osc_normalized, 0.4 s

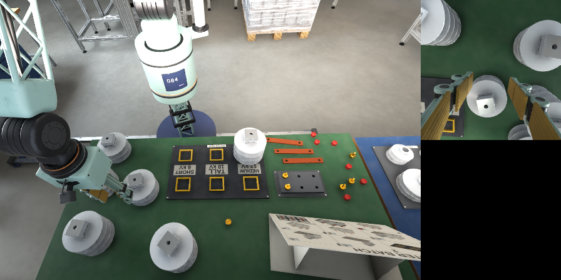R 744 -323 218, -1 2 -100, -40 -92 -1, 73. Base. Camera 1078 -78 852, -56 14 -82, 32 94 -6

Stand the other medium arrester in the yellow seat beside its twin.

[0.111, -0.584, -0.014, -0.010, 0.002, -0.013, 0.17, 0.000, 0.000, 0.000]
